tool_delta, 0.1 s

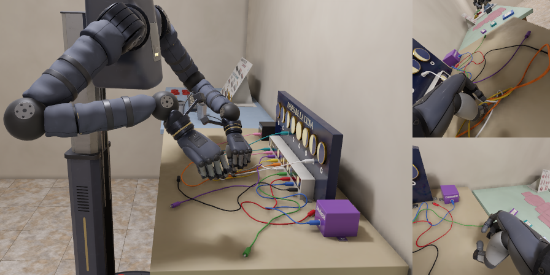R 34 406 977, 24 94 24, 72 0 -70, 10, tips 17 29 107, 18 65 107, 7 43 74, -10 40 66, -21 39 59. L 107 535 1329, -4 99 -14, -32 12 94, 0, tips 14 -34 124, 17 -52 125, 7 -44 69, -10 -40 61, -21 -40 56. Base. Camera 558, 1 30 96, 100 -2 0

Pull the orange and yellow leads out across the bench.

R500500500500500500499t499500500i500500500m500500500r500500500l500500499 L501502502500500500500t501495499i501507498m500500500r500499500l500499499 B500500500
